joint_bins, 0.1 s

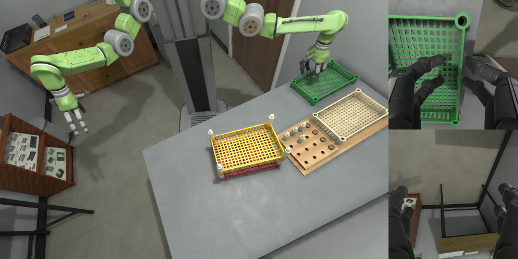R joints 34 -21 76 60 139 121 74, 468 -453 233, 25 -16 -96, 85 51 13, 126, tips 18 -74 147, 18 74 147, -18 74 147, -18 -74 147. L joints 77 -5 54 44 37 -113 -12, 177 626 71, 0 -1 -100, -88 -47 1, 26, tips 18 21 147, 18 -21 147, -18 -21 147, -18 21 147. Torso joints 812. Base. Camera 882 189 807, -49 -17 -86, -2 98 -18

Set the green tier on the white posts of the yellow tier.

128 128 128 128 128 128 128 255 128 128 128 128 128 128 128 128 128 128 128 128 128 128 128 128 128 128 128 54 128 128 128 128 128 128 128 128 128 128 128 128 128 128 128 128
